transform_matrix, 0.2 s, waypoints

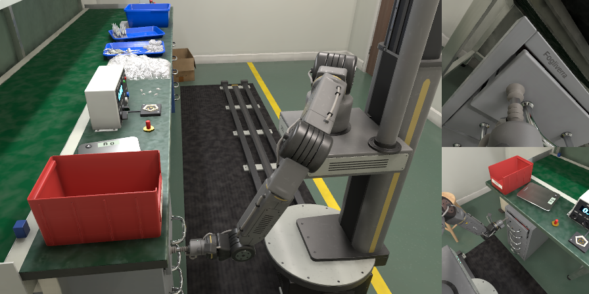R 567 269 55, 100 0 0, 0 -53 85, 0. Base. Camera 505 952 801, -10 -85 -52, -99 11 0
matrix: -0.002 -0.002 1.000 0.567 0.850 -0.526 0.001 0.269 0.526 0.850 0.003 0.055; gripper: 0.000
base: 0.000 0.000 0.000

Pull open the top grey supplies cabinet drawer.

matrix: 0.003 0.003 1.000 0.494 0.849 -0.528 -0.001 0.269 0.528 0.849 -0.004 0.054
base: 0.000 0.001 0.000
